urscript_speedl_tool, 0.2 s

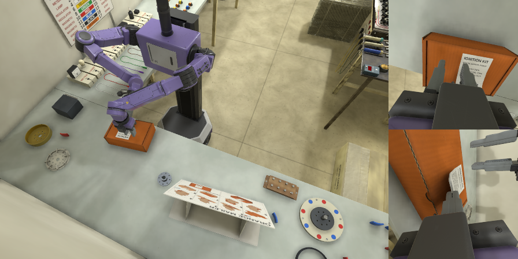R -402 995 687, -21 50 -84, -12 -87 -48, 0. L -367 972 583, 0 100 1, -97 0 24, 33. Base. Camera 1105, -3 85 52, 100 3 0

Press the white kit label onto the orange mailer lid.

speedl(in_tool([0.001, -0.029, 0.012, 0.00, 0.00, 0.00]), a=5) # right
rq_move(255) # right
speedl(in_tool([0.006, 0.175, 0.101, 0.00, 0.00, 0.00]), a=5) # left
rq_move(165) # left
set_base([0.000, 0.000, 0.00])
